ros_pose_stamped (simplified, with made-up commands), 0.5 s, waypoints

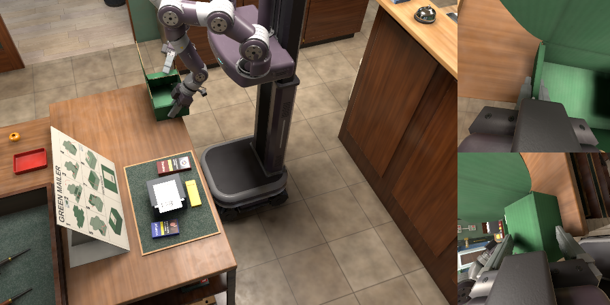R 350 -94 81, 53 62 -58, -3 -66 -75, 89. L 380 103 32, 58 -1 -81, -4 -100 -1, 13. Base. Camera 559 1323 1270, -21 -59 -78, -94 33 0
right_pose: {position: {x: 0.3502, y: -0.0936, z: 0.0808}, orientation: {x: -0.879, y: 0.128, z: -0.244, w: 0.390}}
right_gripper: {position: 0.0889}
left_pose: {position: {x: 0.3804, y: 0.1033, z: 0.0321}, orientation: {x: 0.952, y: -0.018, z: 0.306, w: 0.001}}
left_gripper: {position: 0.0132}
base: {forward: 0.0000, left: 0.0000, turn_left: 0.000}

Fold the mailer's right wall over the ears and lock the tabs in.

right_pose: {position: {x: 0.3680, y: -0.0843, z: 0.0580}, orientation: {x: -0.938, y: 0.080, z: -0.255, w: 0.220}}
right_gripper: {position: 0.0776}
left_pose: {position: {x: 0.3810, y: 0.1017, z: 0.0322}, orientation: {x: 0.951, y: -0.019, z: 0.307, w: 0.003}}
left_gripper: {position: 0.0000}
base: {forward: 0.0001, left: 0.0000, turn_left: 0.000}
